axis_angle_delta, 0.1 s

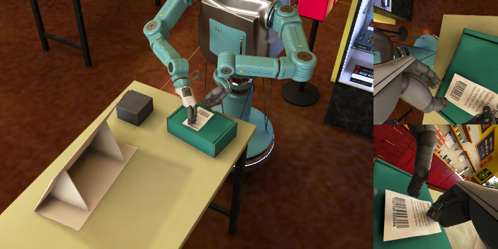R 610 149 93, 20 24 -95, 59 74 32, 0, tips 13 49 121, 22 48 124, 3 48 123. L 508 157 127, 47 -46 -75, 80 -13 58, 32, tips 15 -23 124, 21 -70 126, 4 -71 125. Base. Camera 1659 935 1385, -56 -43 -71, -61 79 -1

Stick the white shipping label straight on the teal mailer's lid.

right position: 0.1 -0.2 -0.7; rotation: -0.44 0.87 -0.22 0.6; thumb: 0.6 2.3 -1.3; index: -0.3 -1.8 -1.0; middle: 0.2 -0.7 -0.3
left position: 0.2 0.1 -0.1; gripper: 3.3; thumb: 0.0 0.0 0.0; index: 0.0 -0.1 -0.1; middle: 0.0 0.0 0.0
base: 0.0 0.0 0.0
